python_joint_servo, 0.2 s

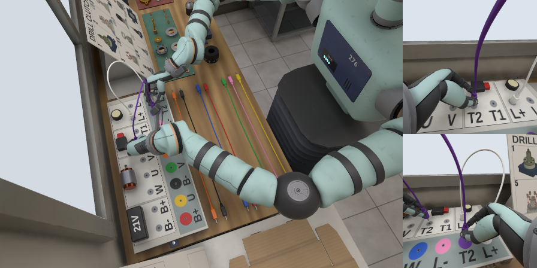R joints 62 60 -56 109 43 -65 140, 619 -155 78, 37 59 -72, 86 -52 1, 2, tips 13 29 104, 13 49 106, 6 37 54. L joints 88 30 -74 66 66 -47 114, 697 -42 80, 10 -67 -73, -95 -27 12, 1, tips 8 -29 105, 14 -48 106, 5 -38 54. Torso joints 182. Base. Camera 589 328 746, -11 -44 -89, -95 30 -3
right.servo_j([1.077, 1.055, -0.984, 1.907, 0.747, -1.126, 2.439])
right.gripper.move(0.002)
right.move_thumb(0.013, 0.029, 0.104)
right.move_index(0.013, 0.049, 0.106)
right.move_middle(0.006, 0.037, 0.054)
left.servo_j([1.538, 0.520, -1.284, 1.157, 1.151, -0.822, 1.997])
left.gripper.move(0.001)
left.move_thumb(0.008, -0.029, 0.105)
left.move_index(0.014, -0.048, 0.106)
left.move_middle(0.005, -0.038, 0.054)
torso.move(0.182)
base.move(0.000, 0.000, 0.000)

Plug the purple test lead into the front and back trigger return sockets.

right.servo_j([1.064, 1.043, -0.988, 1.901, 0.714, -1.127, 2.442])
right.gripper.move(0.000)
right.move_thumb(0.014, 0.036, 0.102)
right.move_index(0.014, 0.042, 0.104)
left.servo_j([1.561, 0.488, -1.282, 1.066, 1.335, -0.864, 1.880])
left.gripper.move(0.000)
left.move_thumb(0.011, -0.042, 0.101)
left.move_index(0.016, -0.038, 0.103)
left.move_middle(0.005, -0.037, 0.053)
